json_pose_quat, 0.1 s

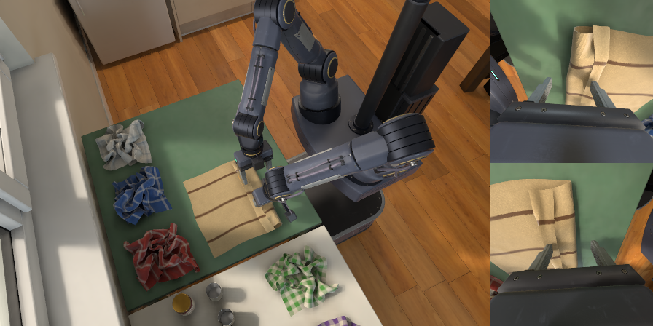R 421 38 844, 0 24 -97, -100 4 1, 76. L 423 124 842, -1 -24 -97, 100 -4 -1, 77. Base. Camera 651 490 1867, -19 -44 -88, -90 44 -3
{"right": {"position": [0.421, 0.038, 0.844], "rotation": [0.085, -0.688, 0.715, 0.087], "gripper": 0.076}, "left": {"position": [0.423, 0.124, 0.842], "rotation": [0.083, 0.714, 0.690, -0.090], "gripper": 0.077}, "base": [0.000, 0.000, 0.000]}

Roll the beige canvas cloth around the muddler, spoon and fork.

{"right": {"position": [0.425, 0.038, 0.842], "rotation": [0.086, -0.688, 0.715, 0.086]}, "left": {"position": [0.428, 0.124, 0.840], "gripper": 0.087}}
